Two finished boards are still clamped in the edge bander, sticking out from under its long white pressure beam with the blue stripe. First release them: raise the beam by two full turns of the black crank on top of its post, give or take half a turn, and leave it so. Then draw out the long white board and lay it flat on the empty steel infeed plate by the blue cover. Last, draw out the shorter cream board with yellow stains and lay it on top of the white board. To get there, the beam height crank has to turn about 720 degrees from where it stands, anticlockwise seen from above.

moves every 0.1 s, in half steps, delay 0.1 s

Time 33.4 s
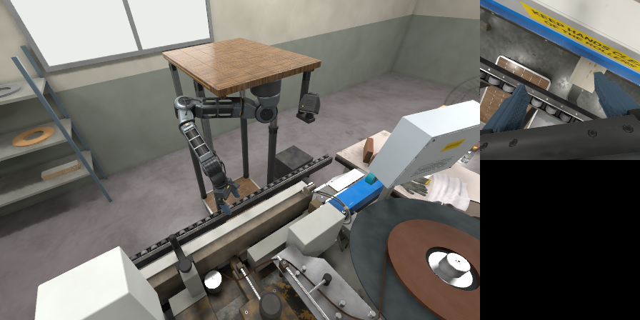C540 R483712409529595487455501411094e430622494

R453564484495556503500
R461548492491554495500
R471536498487550491500
R478524501487542491500e495524537
R487514501489532492500e499496521
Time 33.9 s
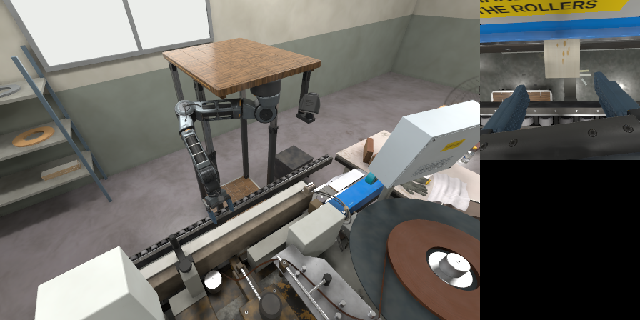C540 R473725407523592469420500440094e429630501

R492506502493520494500e501486506
Re501490497
hold
R501498502
hold
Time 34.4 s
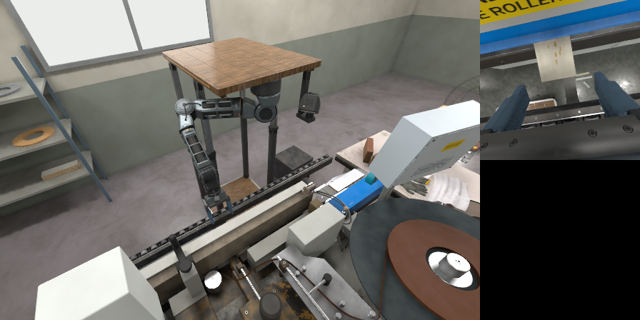C540 R472726406523590464415500448094e429628501

hold
hold
R502496504
hold
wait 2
R506512499500500500493
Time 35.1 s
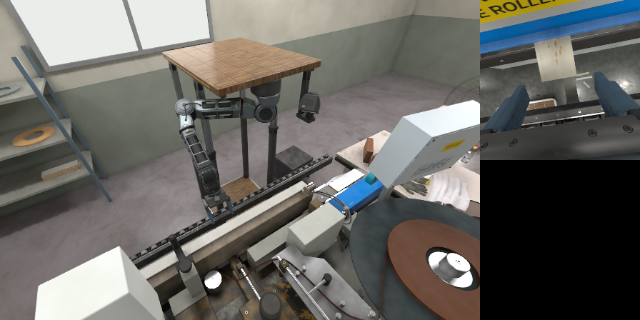C540 R472726407523590464415500447094e429628501

R511530495
R515544489
R514550487500498500500
R516550488
R512542488
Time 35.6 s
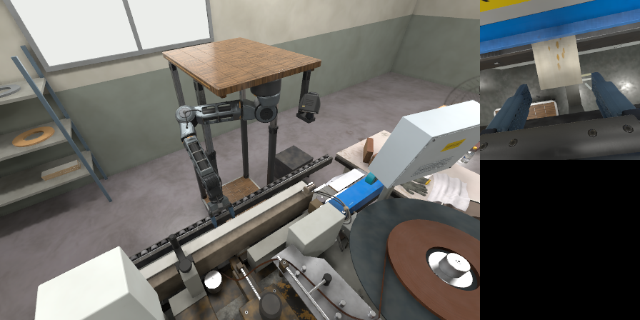C540 R476739403523591465416501446087e429637495

R510534489
R507526490
R505514496
hold
hold
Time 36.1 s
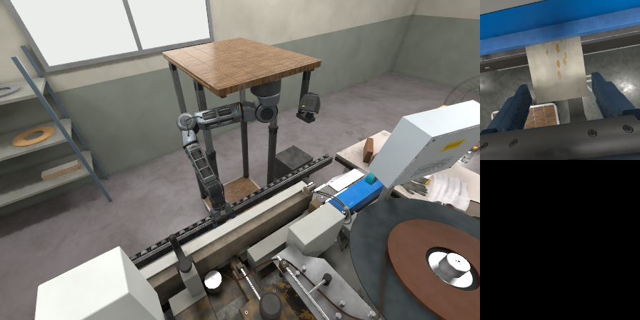C540 R477744401523591465415501447087e430643492

R501496502498500501460
R501496502498500501460
R501496502500500500460
hold
hold
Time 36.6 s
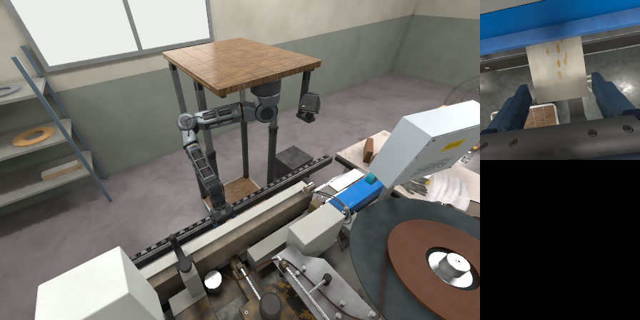C540 R477744401523591464415500447074e430643492

R499496503500500500460
R501496502500500500490
R501496502500500500490
R501496502500500500490
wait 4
Re499488494
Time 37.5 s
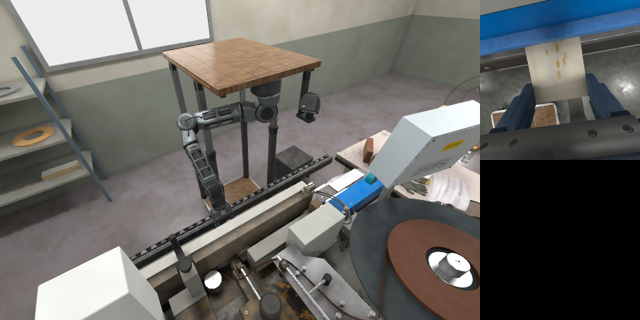C540 R477744401523591465415500447072e430643492

Re500472482
Re503460472
R499494503501500502500e503460474
R492488515506500504500e500470491
R483482530512500507500
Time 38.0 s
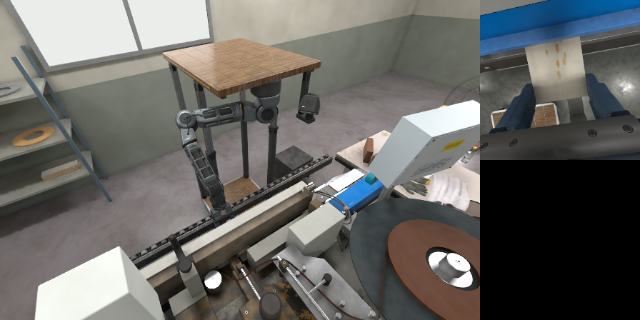C540 R477743402521592466415500447072e431635487

R475482545513500509500
R471482556510500507500
R464488565506500504500
R459494572
R458496575500498500500e496472562
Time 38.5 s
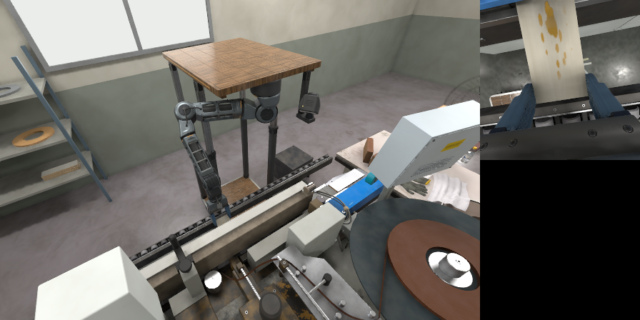C540 R468741416516595474415500447071e429627496

R460496571500494500500e501456544
R474494554502476504500e504460518
R488492532506458508500e503480501
R500490515507448510500e500500496
R507490506507446510500e498514492
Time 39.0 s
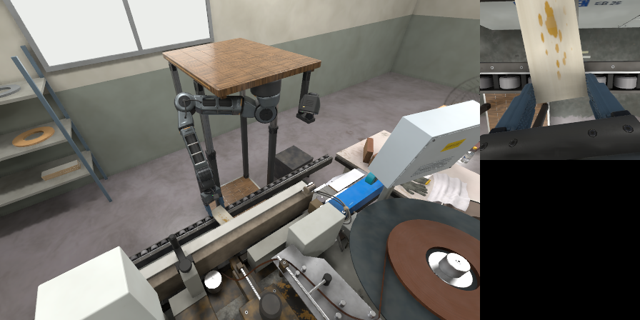C540 R462740428518597481433498426071e430620501

R512486501507446510500e500508482
R514482498506446508500
R519474493506446504500
R523464492505444502500
R528450489504444500500
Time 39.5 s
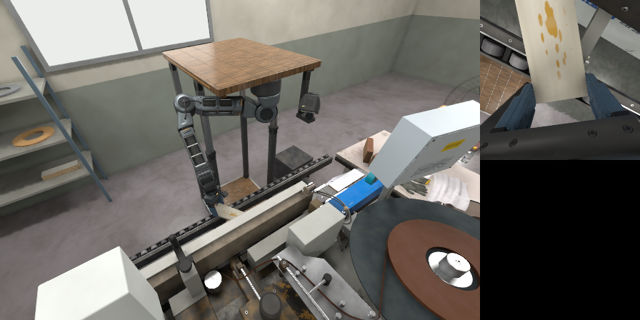C540 R466735427518598495477500403071e431618494

R533440487505446496500
R541428483505446491500
R546418481506446489500
R552408478506446484500
R558400477505448482500
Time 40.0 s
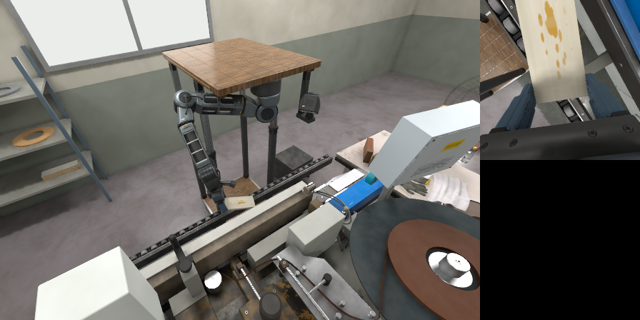C540 R478713421525596512531504405071e433611487

R572398480505450482500
R586402482505454482500
R600414491506458484500
R609426498507464486500
R617442505506472489500
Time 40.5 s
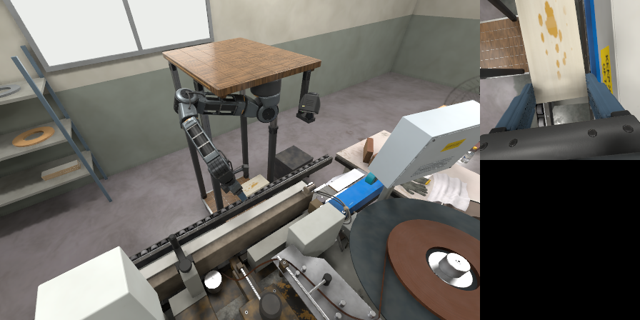C540 R500693418530592526563502422072e438606475

R622454511505480491500
R625466517505484491500e533490434
R628474520504488494500
R630480523505492496500e534518427
R628482529503494496500e536532426
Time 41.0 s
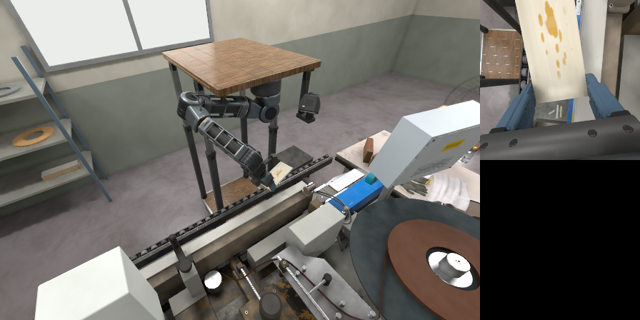C540 R532685423530589534573501432072e448604457

R627484531502494495500e548522423
R626484534502494495500e562502420
R626486538503494496500e571492421
R624490544503496496500e579492423
R623492551e585490427
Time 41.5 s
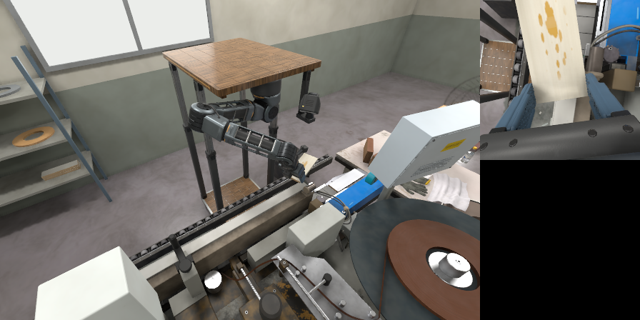C540 R565682432530588538577501436072e464605437

R620494554501500497500e591490431
R617496558e597500433
R616500560e599516434
R615506561498504501500e613504440
R613514562495506503500e628498447
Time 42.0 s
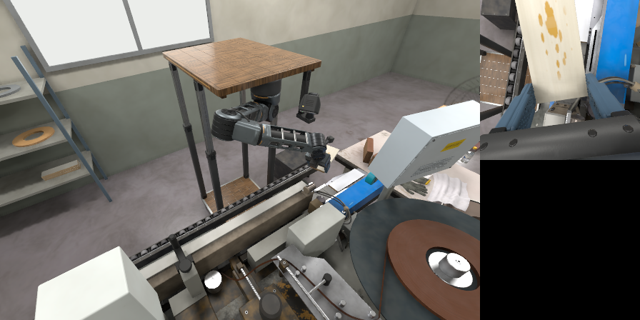C540 R598683449530588537576501435072e491604420

R607528563490512507500e639506453
R602540563487516510500e649514459
R595550557487518510500e653510473
R591560553490520507500e653504488
R582566548494520505500e637514496
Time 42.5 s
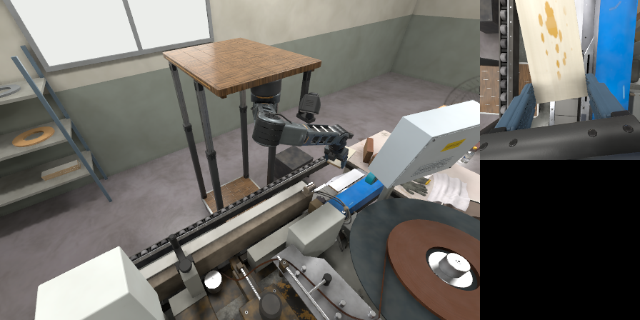C540 R621694463526593525567501426072e530605411

R576568544496520502500
R571570538497520499500
R564566534499518498500
R550552527499514498500
R533536520499510498500
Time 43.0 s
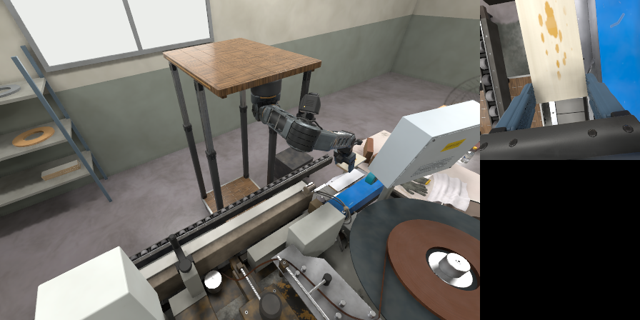C540 R638712474528594519555501417072e557616413

R517516508
hold
R499496498500500500500
hold
hold
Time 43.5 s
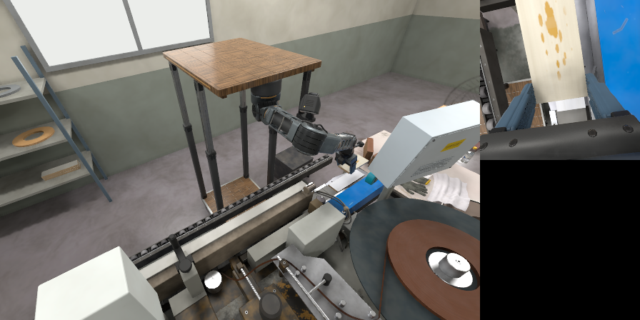C540 R641714475529594519553500416072e560619413

R498498501
hold
R498504501
R500518500
R499538498
R500554496
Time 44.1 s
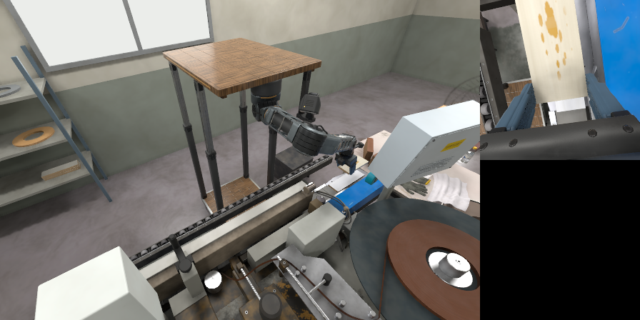C540 R641718474529594519553500415072e561622413

R500566496
R500570496
R498564496
R498550496
R499534498e509524500
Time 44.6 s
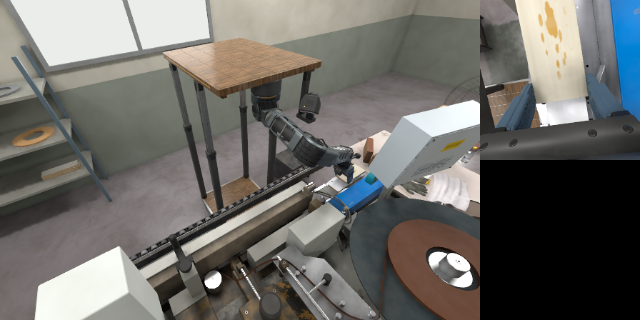C540 R641735473529594519553501416072e563636413

R500522500
R499512503
R498504501
hold
hold
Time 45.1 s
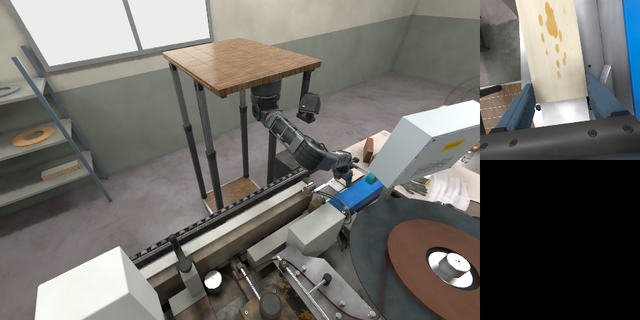C540 R641739473529594519553500415072e563637413

R498504501498500501513
hold
hold
R498504501
hold
hold
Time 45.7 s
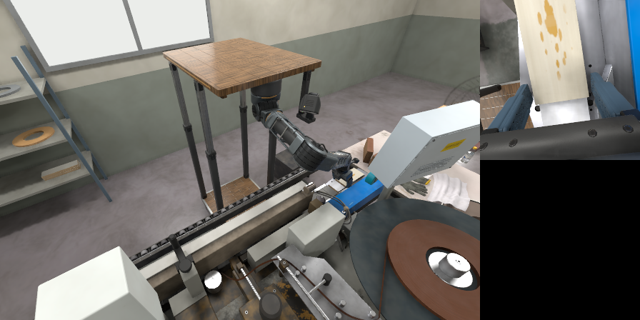C540 R641740473529594518553500415085e564638413

R498488501
R498472501
R497454504
R495440509
R490430516500500500510
R482422528
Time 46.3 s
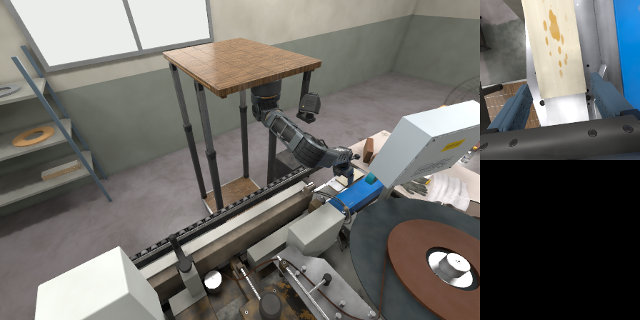C540 R641730474529594518553500415085e562630413

R479418541e495444503
R482416552e506442508
R487422557e511446510
R490428555e518454514
R492440548e515462513
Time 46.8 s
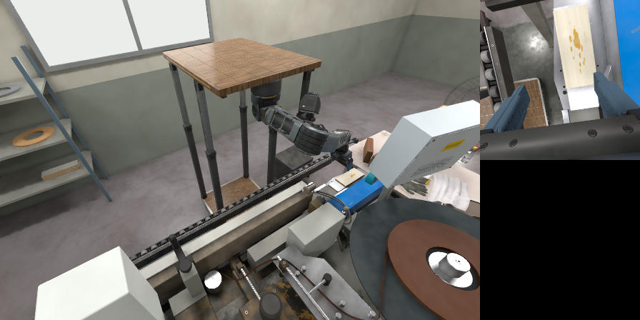C540 R636710485529594518553500415094e564616415

R495456537e514472511
R498474523
R498486510502500499500
hold
hold
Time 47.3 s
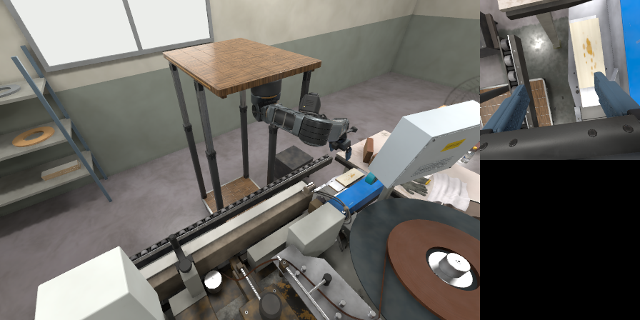C540 R636702491529594518553500415094e565612416

hold
hold
hold
R498498501
hold
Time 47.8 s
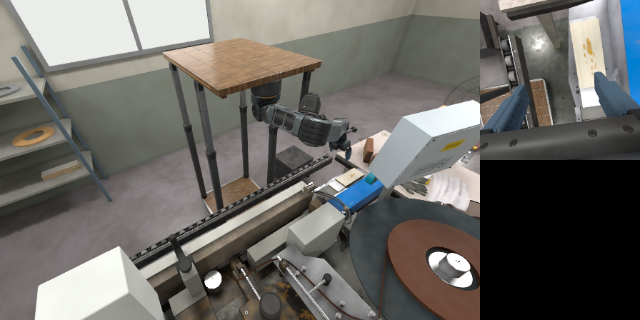C540 R636702491529594519553500415094e565612416

hold
hold
hold
hold
hold
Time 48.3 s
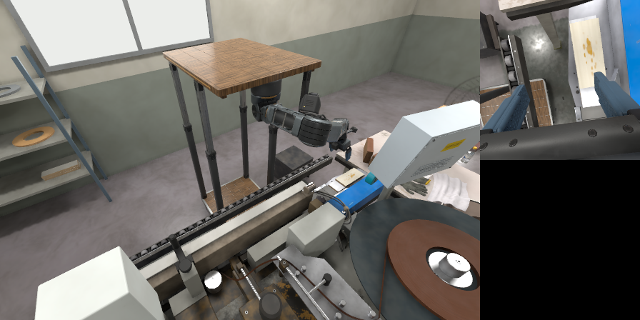C540 R636703491529594519553500415094e565612416

done
